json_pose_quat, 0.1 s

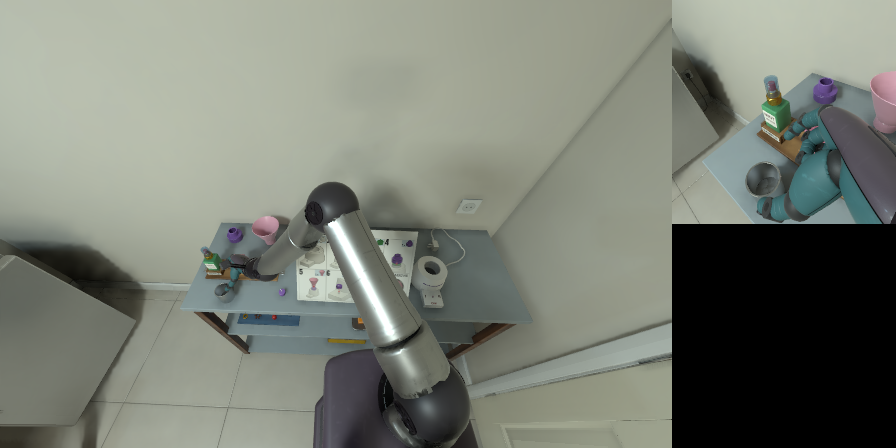R 420 539 136, -25 62 -74, 93 37 0, 50, tips 15 2 124, 15 91 125, 6 44 74, -10 40 67, -22 39 60. Base. Head 0 49. Camera 21 157 874, 66 0 -75, 0 -100 0
{"arm": {"position": [0.420, 0.539, 0.136], "rotation": [0.298, -0.522, -0.774, -0.201], "gripper": 0.050, "thumb": [0.015, 0.002, 0.124], "index": [0.015, 0.091, 0.125], "middle": [0.006, 0.044, 0.074], "ring": [-0.010, 0.040, 0.067], "little": [-0.022, 0.039, 0.060]}, "base": [0.000, 0.000, 0.000], "head": [-0.001, 0.849]}

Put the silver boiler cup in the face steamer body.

{"arm": {"position": [0.419, 0.554, 0.126], "rotation": [0.291, -0.519, -0.780, -0.193], "middle": [0.007, 0.043, 0.074], "little": [-0.021, 0.039, 0.060]}, "head": [-0.002, 0.849]}
